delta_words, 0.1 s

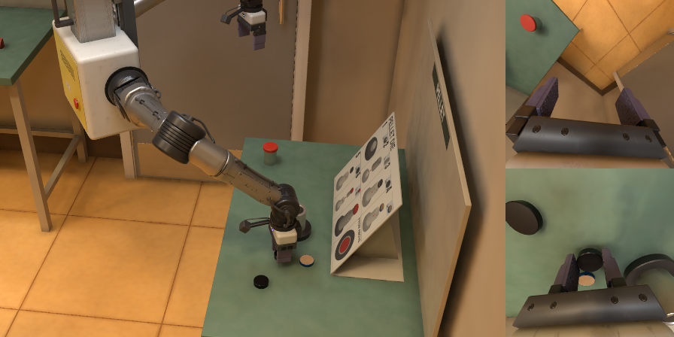R 90 1285 1334, 0 100 0, -22 0 97, 39. L 5 985 2000, 0 100 0, -46 0 89, 94. Camera 2168, 1 60 80, 100 -1 0

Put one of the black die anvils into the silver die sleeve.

R right 6 up 42 away 13 close 10 L right 0
